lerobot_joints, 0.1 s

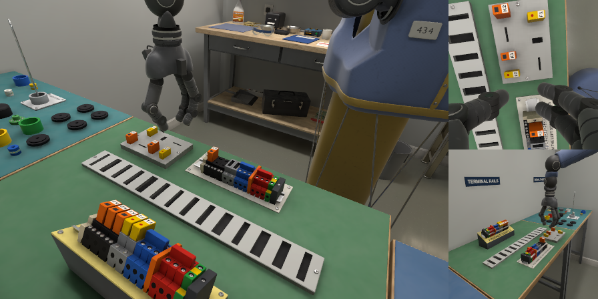R joints 8 116 -23 123 -63 15 -32, 463 -657 124, 1 2 -100, -87 49 0, 39, tips 0 -32 177, 15 30 178, -15 29 178. Torso joints 629. Camera 983 -429 418, -81 -15 -56, -21 98 5
{"j1.pos": 8.2, "j2.pos": 116.4, "j3.pos": -23.3, "j4.pos": 122.6, "j5.pos": -63.2, "j6.pos": 14.7, "j7.pos": -31.5, "grip.pos": 25, "thumb_x.pos": 0.0, "thumb_y.pos": -31.7, "thumb_z.pos": 177.0, "index_x.pos": 15.2, "index_y.pos": 29.7, "index_z.pos": 178.4, "middle_x.pos": -15.2, "middle_y.pos": 29.1, "middle_z.pos": 178.3, "t1.pos": 629.4}

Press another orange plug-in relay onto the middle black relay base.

{"j1.pos": 10.2, "j2.pos": 117.4, "j3.pos": -28.2, "j4.pos": 118.3, "j5.pos": -62.5, "j6.pos": 15.7, "j7.pos": -34.4, "grip.pos": 25, "thumb_x.pos": 0.0, "thumb_y.pos": -31.8, "thumb_z.pos": 176.8, "index_x.pos": 15.2, "index_y.pos": 29.8, "index_z.pos": 178.4, "middle_x.pos": -15.2, "middle_y.pos": 29.2, "middle_z.pos": 178.2, "t1.pos": 629.4}
